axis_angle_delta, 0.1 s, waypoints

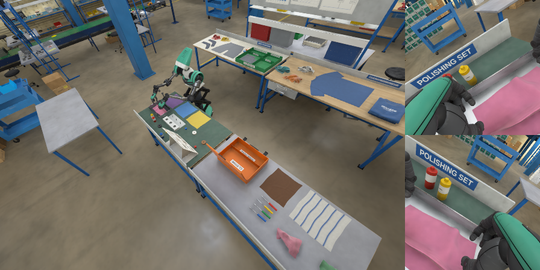R 661 -114 94, 8 19 -98, 100 4 9, 18, tips 15 24 124, 15 70 125, 6 44 74, -10 40 66, -22 39 59. L 669 62 95, 6 -18 -98, -99 10 -8, 18, tips 15 -24 124, 15 -70 126, 7 -44 74, -10 -41 67, -21 -39 60. Base. Camera 1342 1902 1656, -36 -52 -78, -72 68 -12

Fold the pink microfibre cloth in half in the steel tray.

right position: 1.9 0.2 -2.4; rotation: -0.33 0.94 0.00 1.0; thumb: 0.0 0.0 0.0; index: 0.0 0.0 0.1; middle: 0.0 0.0 0.0; ring: 0.0 0.0 0.0; little: 0.0 0.0 0.0
left position: 2.0 0.1 -2.5; rotation: 0.40 0.90 0.19 0.7; gripper: 1.9; thumb: 0.0 0.0 0.0; index: 0.0 0.0 0.0; middle: 0.0 0.0 -0.1; ring: 0.0 0.1 0.0; little: -0.1 0.0 -0.1
base: 0.0 0.0 0.0
